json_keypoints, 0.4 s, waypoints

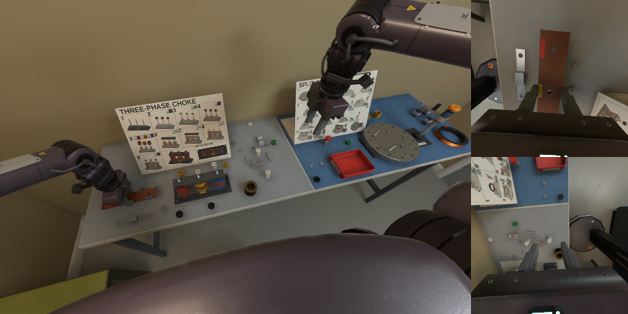R 455 -353 313, 0 0 -100, -100 0 0, 43. L 478 323 61, 0 -1 -100, 100 0 0, 44. Base. Camera 127 -17 712, 55 -14 -82, -24 -97 0
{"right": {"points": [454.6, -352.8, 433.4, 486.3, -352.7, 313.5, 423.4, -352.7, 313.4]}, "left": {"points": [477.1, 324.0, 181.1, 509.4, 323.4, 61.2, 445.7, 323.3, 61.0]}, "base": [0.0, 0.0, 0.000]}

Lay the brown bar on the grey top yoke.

{"right": {"points": [454.1, -352.7, 433.6, 485.9, -352.6, 313.7, 422.9, -352.6, 313.5]}, "left": {"points": [469.3, 282.3, 256.6, 495.7, 281.8, 136.6, 442.9, 281.7, 136.6]}}
